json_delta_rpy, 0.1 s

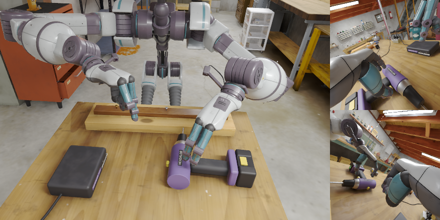R 843 -43 150, 40 38 -84, 60 59 55, 0, tips 30 55 100, 26 60 154, 9 54 93. L 889 135 81, 15 -29 -94, -89 37 -26, 74, tips 22 -10 153, 30 -104 154, 6 -105 155. Camera 1368 59 525, -83 -2 -56, -4 100 3

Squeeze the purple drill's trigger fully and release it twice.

{"right": {"position": {"x": 0.0, "y": 0.1, "z": 0.0}}, "left": {"position": {"x": 1.0, "y": 4.0, "z": -1.5}, "rotation": {"roll": -0.8, "pitch": 1.6, "yaw": 3.1}}}
